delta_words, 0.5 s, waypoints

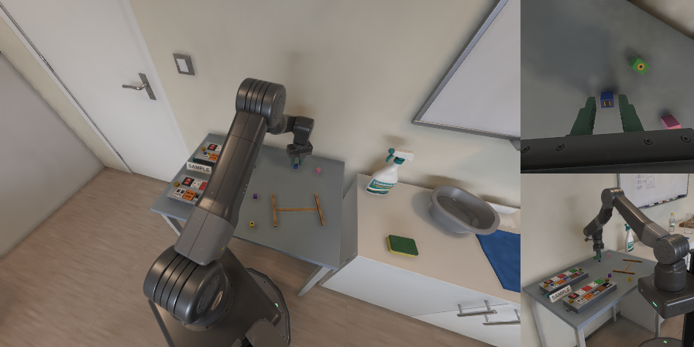R 181 704 656, 0 100 0, 97 0 23, 31. Base. Head -43 50. Camera 737, 0 77 64, 100 0 0

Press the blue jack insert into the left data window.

R left 3 up 3 near 1 tipaway 0 close 23 B501500500
